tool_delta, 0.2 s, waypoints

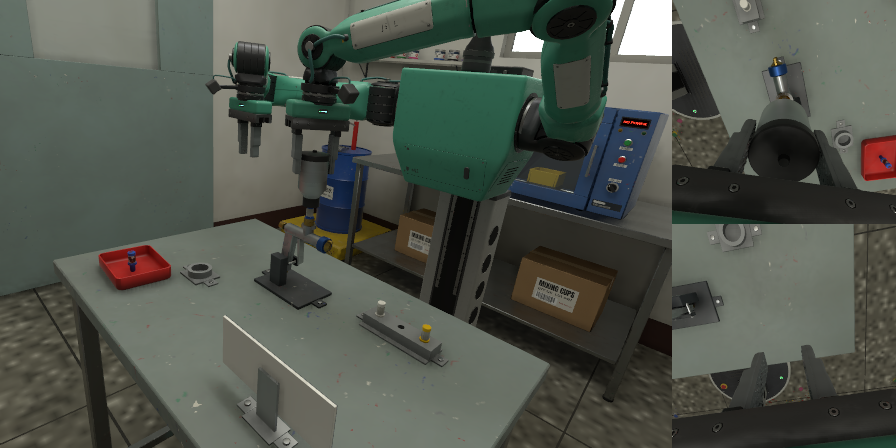R -198 178 971, 0 100 -1, -73 0 68, 36. L -27 156 749, 0 100 0, -92 0 -40, 58. Base. Camera 436, 3 34 94, 99 -10 0

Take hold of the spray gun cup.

R500500500500499500500 L500500510500500500491 B501500500
